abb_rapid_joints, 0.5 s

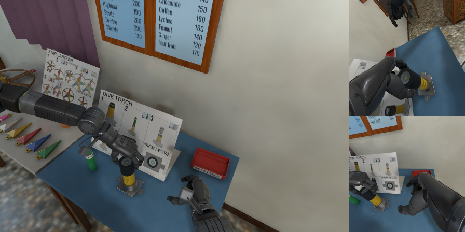R joints 29 51 -6 132 66 -72 65, 440 -178 233, 6 70 -71, 100 -8 0, 41, tips 15 8 124, 15 85 126, 6 43 74, -10 40 66, -21 39 59. L joints 113 38 -113 108 102 -38 -5, 461 49 163, 0 0 -100, -36 93 0, 61, tips 15 -9 124, 23 -85 126, 7 -85 126, -10 -40 66, -21 -39 60. Torso joints 221. Base. Camera 149 -278 819, 67 32 -67, 49 -87 7
T_ROB_R: MoveAbsJ [28.7,51.2,-6.3,131.6,66.2,-72.2,65.0], vmax, fine, tool0;
T_ROB_R: g_MoveTo 41.3;
T_ROB_R: Set_thumb [15.2,8.1,124.5];
T_ROB_R: Set_index [15.3,85.3,125.6];
T_ROB_R: Set_middle [6.0,43.5,74.0];
T_ROB_R: Set_ring [-10.0,40.0,65.8];
T_ROB_R: Set_little [-21.5,39.2,59.4];
T_ROB_L: MoveAbsJ [113.2,38.3,-112.7,108.4,101.7,-37.9,-4.6], vmax, fine, tool0;
T_ROB_L: g_MoveTo 60.8;
T_ROB_L: Set_thumb [14.7,-9.0,124.3];
T_ROB_L: Set_index [23.4,-84.6,125.7];
T_ROB_L: Set_middle [6.7,-85.0,125.6];
T_ROB_L: Set_ring [-10.1,-40.0,66.0];
T_ROB_L: Set_little [-21.4,-39.2,59.7];
Set_torso [221.3];
Set_base [0.0,0.0,0.0];

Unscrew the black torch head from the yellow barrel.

T_ROB_R: MoveAbsJ [28.5,51.1,-6.3,131.6,66.1,-72.0,64.9], vmax, fine, tool0;
T_ROB_R: g_MoveTo 41.1;
T_ROB_R: Set_thumb [15.3,8.5,124.8];
T_ROB_R: Set_index [15.3,85.4,125.6];
T_ROB_R: Set_middle [6.0,43.5,73.8];
T_ROB_R: Set_little [-21.3,39.2,59.5];
T_ROB_L: MoveAbsJ [98.4,28.3,-94.6,83.0,127.6,-75.6,-75.5], vmax, fine, tool0;
T_ROB_L: Set_thumb [14.6,-9.3,124.3];
T_ROB_L: Set_index [23.4,-84.7,125.7];
T_ROB_L: Set_middle [6.7,-84.9,125.6];
T_ROB_L: Set_ring [-10.1,-39.9,66.4];
T_ROB_L: Set_little [-21.2,-39.2,59.8];
Set_base [0.0,0.2,0.0];
